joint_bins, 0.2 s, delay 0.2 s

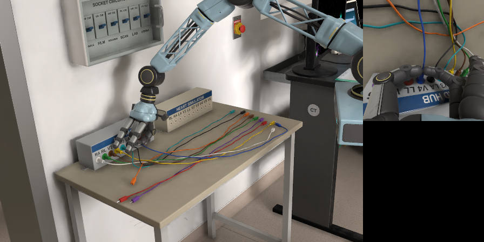R joints 17 60 18 80 -2 33 -80, 894 -14 36, 18 23 -96, 28 92 28, 0, tips 0 -14 158, 30 113 167, 0 8 159, -30 113 167. Torso joints 569. Base. Camera 261 1490 799, 27 -88 -38, -96 -27 -6

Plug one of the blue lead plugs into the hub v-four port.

128 127 128 131 128 126 128 0 128 128 128 128 124 130 128 127 128 128 124 130 128 128 128 128
